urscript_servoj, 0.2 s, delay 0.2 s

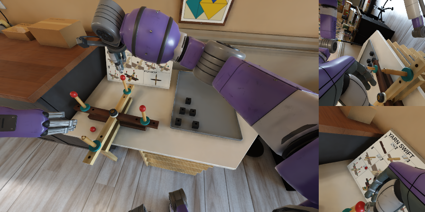R joints 111 15 -69 82 -137 87 -121, 645 3 209, 0 0 -100, 100 0 0, 6, tips 15 37 124, 24 58 125, 6 57 125, -10 40 66. L joints 92 83 -63 122 123 -52 -101, 435 205 194, 51 -25 -83, 40 92 -4, 41, tips 15 -18 125, 23 -74 126, 6 -74 125, -10 -40 66. Torso joints 328. Base. Head -18 53. Camera 184 -23 500, 58 -19 -79, -32 -95 0
servoj([1.9287, 0.2619, -1.2034, 1.4273, -2.3966, 1.5130, -2.1164]) # right
rq_move(239) # right
set_thumb([0.015, 0.037, 0.124]) # right
set_index([0.024, 0.058, 0.125]) # right
set_middle([0.006, 0.057, 0.125]) # right
set_ring([-0.010, 0.040, 0.066]) # right
servoj([1.6030, 1.4483, -1.1031, 2.1261, 2.1473, -0.9119, -1.7565]) # left
rq_move(146) # left
set_thumb([0.015, -0.018, 0.125]) # left
set_index([0.023, -0.074, 0.126]) # left
set_middle([0.006, -0.074, 0.125]) # left
set_ring([-0.010, -0.040, 0.066]) # left
set_torso([0.328])
set_base([0.000, 0.000, 0.0000])
set_head([-0.3224, 0.9170])

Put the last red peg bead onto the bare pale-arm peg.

servoj([1.9279, 0.2621, -1.2035, 1.4267, -2.3965, 1.5120, -2.1166]) # right
set_thumb([0.015, 0.036, 0.124]) # right
set_middle([0.006, 0.057, 0.126]) # right
servoj([1.6557, 1.2876, -1.1516, 2.0070, 1.9367, -0.9898, -1.3541]) # left
rq_move(161) # left
set_thumb([0.015, -0.022, 0.124]) # left
set_index([0.023, -0.071, 0.125]) # left
set_middle([0.006, -0.071, 0.125]) # left
set_base([0.000, 0.000, -0.0004])
